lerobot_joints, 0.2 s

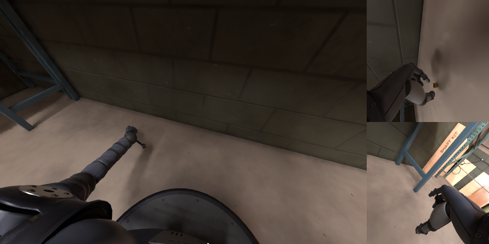R joints -23 20 96 100 45 -67 -22, 69 -768 256, 17 -29 -94, 47 -81 34, 62, tips 15 -6 124, 15 99 125, 6 44 74, -10 40 66, -22 40 59. L joints 14 36 -18 65 -17 -43 18, 544 560 30, -3 70 -71, -100 -3 1, 14, tips 15 -26 124, 15 -68 126, 6 -43 74, -10 -40 66, -21 -39 60. Torso joints 45. Base. Camera 127 22 757, 66 19 -72, 27 -96 0
{"right_j1.pos": -22.7, "right_j2.pos": 19.9, "right_j3.pos": 96.0, "right_j4.pos": 100.0, "right_j5.pos": 45.1, "right_j6.pos": -66.9, "right_j7.pos": -22.3, "right_grip.pos": 65, "right_thumb_x.pos": 14.7, "right_thumb_y.pos": -5.5, "right_thumb_z.pos": 124.3, "right_index_x.pos": 15.1, "right_index_y.pos": 99.3, "right_index_z.pos": 125.3, "right_middle_x.pos": 6.1, "right_middle_y.pos": 43.7, "right_middle_z.pos": 74.2, "right_ring_x.pos": -9.9, "right_ring_y.pos": 40.5, "right_ring_z.pos": 65.8, "right_little_x.pos": -21.8, "right_little_y.pos": 39.5, "right_little_z.pos": 59.2, "left_j1.pos": 13.8, "left_j2.pos": 35.5, "left_j3.pos": -18.2, "left_j4.pos": 64.7, "left_j5.pos": -17.2, "left_j6.pos": -42.8, "left_j7.pos": 18.0, "left_grip.pos": 15, "left_thumb_x.pos": 14.9, "left_thumb_y.pos": -26.5, "left_thumb_z.pos": 124.2, "left_index_x.pos": 14.8, "left_index_y.pos": -67.8, "left_index_z.pos": 125.8, "left_middle_x.pos": 6.3, "left_middle_y.pos": -43.2, "left_middle_z.pos": 74.2, "left_ring_x.pos": -9.7, "left_ring_y.pos": -40.1, "left_ring_z.pos": 66.3, "left_little_x.pos": -21.4, "left_little_y.pos": -39.3, "left_little_z.pos": 59.8, "t1.pos": 45.0, "forward.pos": 0.0, "left.pos": 0.0, "turn_left.pos": 0.0}

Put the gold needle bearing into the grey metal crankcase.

{"right_j1.pos": -22.6, "right_j2.pos": 19.9, "right_j3.pos": 96.0, "right_j4.pos": 100.0, "right_j5.pos": 45.1, "right_j6.pos": -66.9, "right_j7.pos": -22.3, "right_grip.pos": 64, "right_thumb_x.pos": 14.4, "right_thumb_y.pos": -5.4, "right_thumb_z.pos": 124.3, "right_index_x.pos": 15.1, "right_index_y.pos": 99.5, "right_index_z.pos": 125.4, "right_middle_x.pos": 6.1, "right_middle_y.pos": 43.7, "right_middle_z.pos": 74.3, "right_ring_x.pos": -9.9, "right_ring_y.pos": 40.4, "right_ring_z.pos": 65.6, "right_little_x.pos": -21.6, "right_little_y.pos": 39.5, "right_little_z.pos": 59.3, "left_j1.pos": 14.3, "left_j2.pos": 34.3, "left_j3.pos": -18.3, "left_j4.pos": 61.7, "left_j5.pos": -19.3, "left_j6.pos": -40.7, "left_j7.pos": 19.4, "left_grip.pos": 14, "left_thumb_x.pos": 15.2, "left_thumb_y.pos": -26.4, "left_thumb_z.pos": 123.9, "left_index_x.pos": 14.4, "left_index_y.pos": -66.9, "left_index_z.pos": 125.1, "left_middle_x.pos": 6.3, "left_middle_y.pos": -43.3, "left_middle_z.pos": 74.5, "left_ring_x.pos": -9.7, "left_ring_y.pos": -40.1, "left_ring_z.pos": 66.4, "left_little_x.pos": -21.3, "left_little_y.pos": -39.3, "left_little_z.pos": 59.9, "t1.pos": 45.0, "forward.pos": 0.0, "left.pos": 0.0, "turn_left.pos": 0.0}
